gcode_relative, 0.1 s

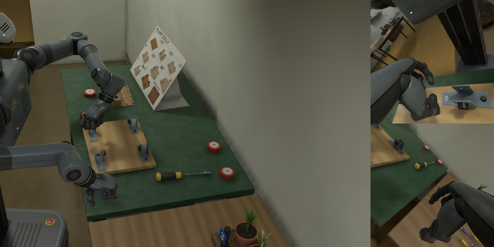R 491 -371 943, 1 0 -100, 87 49 0, 37, tips 17 9 123, 27 83 125, 6 44 75, -13 40 66. L 387 93 888, 1 0 -100, 67 74 0, 10, tips 17 -28 108, 26 -64 109, 6 -44 75, -13 -40 67. Base. Camera 644 -1416 2022, 7 81 -58, 100 -2 9

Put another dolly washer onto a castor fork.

T1 G91 G1 X0.0 Y0.0 Z0.0 A0.0 B0.0 C0.0 S37.7
T2 G91 G1 X2.7 Y10.2 Z2.6 A0.0 B0.0 C1.8 S9.4
